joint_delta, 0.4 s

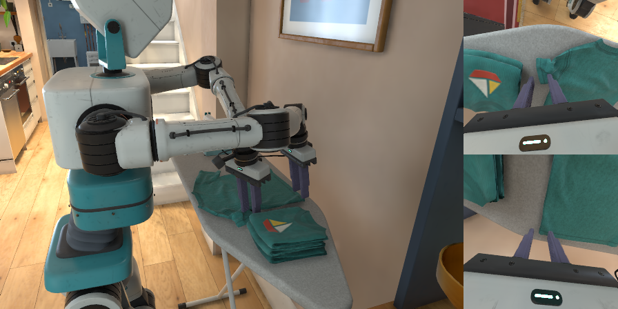R joints 93 6 -102 63 -91 73 -127, 595 -14 924, 20 2 -98, -9 100 1, 37. L joints 102 -5 -109 90 93 -75 118, 406 -70 916, 15 7 -99, -42 91 0, 36. Torso joints 388. Base. Camera 85 -860 1434, 29 88 -38, 95 -30 2

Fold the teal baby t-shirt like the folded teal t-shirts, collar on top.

R486498494496491487501500 L491496492503485510506499 B500500500
